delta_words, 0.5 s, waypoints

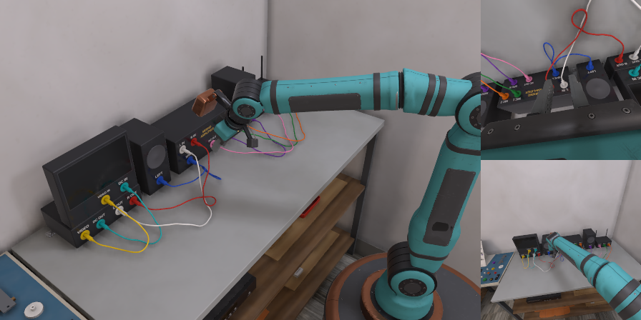R -75 764 1092, -40 86 31, -61 0 -79, 29. Camera 955, -1 60 80, 100 2 0

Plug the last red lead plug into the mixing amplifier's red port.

R right 8 up 4 near 16 tipaway 0
